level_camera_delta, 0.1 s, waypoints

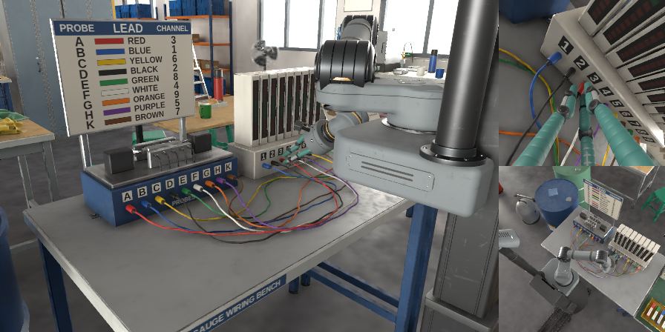R 135 421 1278, -55 60 58, -42 -80 43, 18. Base. Camera 480, 0 33 94, 100 0 0

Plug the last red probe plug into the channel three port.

R490500511500502500482 B500500500
